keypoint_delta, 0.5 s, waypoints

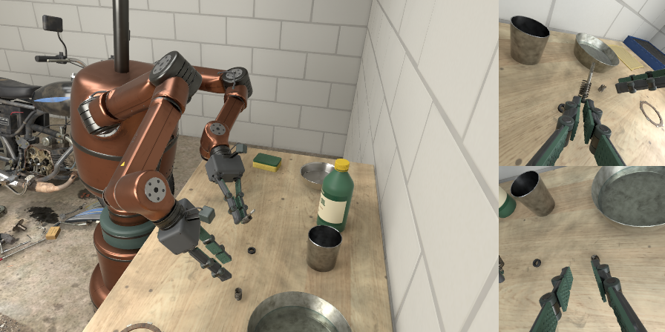R -40 623 607, 55 83 12, 4 12 -99, 36. L -4 621 782, 31 47 -82, -85 -25 -46, 8. Camera 713, 2 51 86, 100 -3 0

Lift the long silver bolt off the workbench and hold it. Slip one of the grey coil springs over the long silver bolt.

R508509492488515477488502476 L499512504522495505510488499
